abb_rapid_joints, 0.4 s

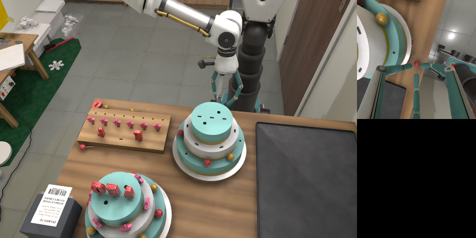R joints 103 38 -116 128 -108 67 104, 383 -75 882, 21 6 -98, -96 17 -20, 28, tips 0 -21 200, 18 10 200, -18 10 199. Torso joints 371. Base. Camera 1039 -29 1638, -58 -20 -79, -27 96 -4
MoveAbsJ [102.7,37.8,-116.1,128.1,-108.3,66.7,103.9], vmax, fine, tool0;
g_MoveTo 28.4;
Set_thumb [0.0,-20.6,199.7];
Set_index [17.8,10.1,199.6];
Set_middle [-17.9,10.4,199.3];
Set_torso [371.3];
Set_base [0.0,0.0,0.0];

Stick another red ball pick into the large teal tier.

MoveAbsJ [101.1,36.8,-117.7,128.0,-112.8,65.5,102.8], vmax, fine, tool0;
g_MoveTo 28.3;
Set_thumb [0.0,-19.8,199.8];
Set_index [18.0,10.2,199.6];
Set_middle [-18.6,10.2,199.3];
Set_base [-0.1,-0.1,0.0];
